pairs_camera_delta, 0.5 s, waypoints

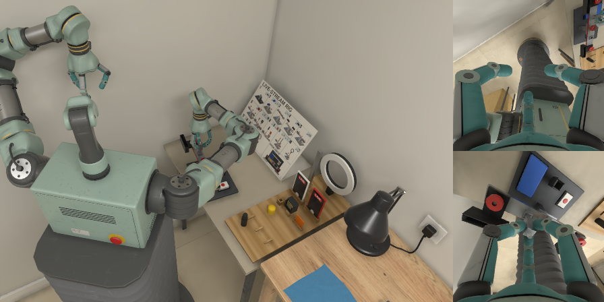R -115 -31 1582, -4 73 69, 38 65 -66, 16, tips 0 -14 146, 15 9 147, -14 9 146. L -451 -201 1201, -6 69 72, 83 -37 42, 59, tips 0 38 139, 32 -19 139, -32 -19 139. Base. Camera 1340, 6 -68 -73

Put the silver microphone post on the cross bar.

R: position x=-1 y=+13 z=+13 grip=-15 thumb thumb_x=+0 thumb_y=+4 thumb_z=-2 index index_x=-13 index_y=-5 index_z=-6 middle middle_x=+12 middle_y=-2 middle_z=-5 | L: position x=+0 y=+0 z=+0 grip=+1 thumb thumb_x=+0 thumb_y=+0 thumb_z=+0 index index_x=+0 index_y=+0 index_z=+0 middle middle_x=+0 middle_y=+0 middle_z=+0 | base forward=+0 left=+0 turn_left=+0.0
